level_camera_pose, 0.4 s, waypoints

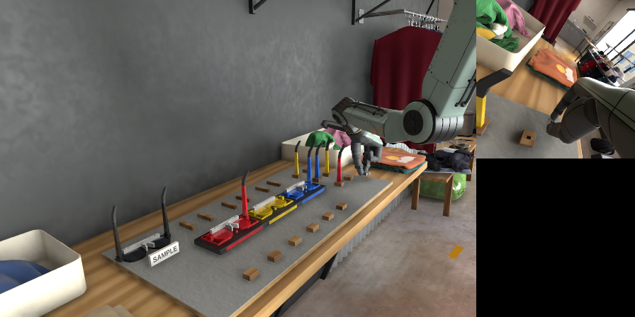R 429 387 1208, 3 100 2, 82 -4 57, 0, tips 19 42 149, 22 70 150, 8 52 82, -13 49 73. Base. Camera 436, -1 26 97, 100 5 0
R607597552503600502582496557000t500500500i500500500m500500500r500500500 B500500500

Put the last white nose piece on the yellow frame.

R607595552503600502582496557000t501505499i501495499m500500499r500501498
